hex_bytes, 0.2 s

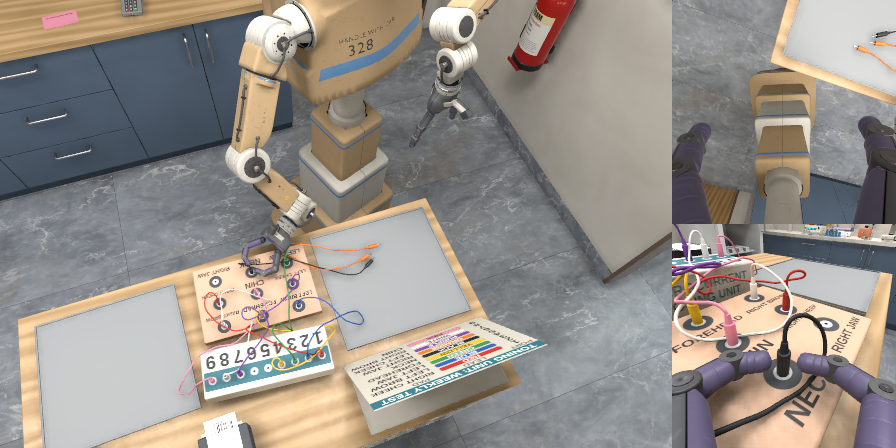R -201 1263 533, -61 25 -75, -78 -1 63, 20, tips 0 -18 130, 0 18 130. L 289 962 813, 0 100 0, -76 0 -65, 126, tips 0 75 146, 0 -74 147. Base. Camera 1310, 3 88 48, 100 -3 0

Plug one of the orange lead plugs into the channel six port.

9028117097E3783800D8B800800800800800800804802801800800800000800800800800800800800800800
